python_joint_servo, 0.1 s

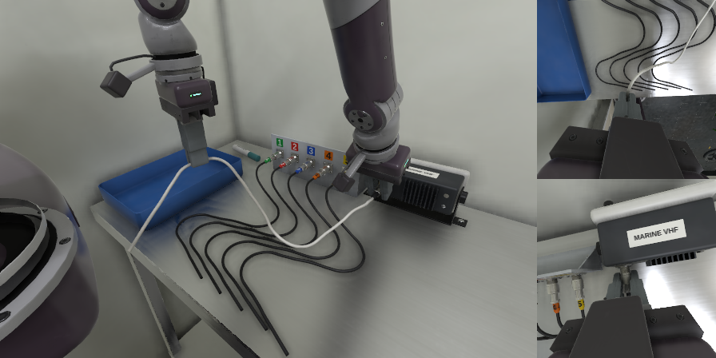R joints 10 51 24 78 -92 -3 88, 599 -266 58, 46 -2 -89, -8 -100 -2, 17. L joints -38 25 14 110 0 31 20, 351 -35 182, 1 0 -100, -32 -95 0, 4. Torso joints 803. Base. Camera 90 -386 373, 68 54 -50, 59 -81 -6
right.servo_j([0.167, 0.892, 0.420, 1.353, -1.598, -0.059, 1.533])
right.gripper.move(0.017)
left.servo_j([-0.660, 0.442, 0.242, 1.916, -0.006, 0.535, 0.342])
left.gripper.move(0.004)
torso.move(0.803)
base.move(0.000, 0.000, 0.000)

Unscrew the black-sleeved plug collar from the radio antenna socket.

right.servo_j([0.003, 0.882, 0.503, 1.283, -1.579, 0.337, 1.489])
right.gripper.move(0.000)
left.servo_j([-0.661, 0.440, 0.243, 1.917, -0.005, 0.534, 0.342])
left.gripper.move(0.000)
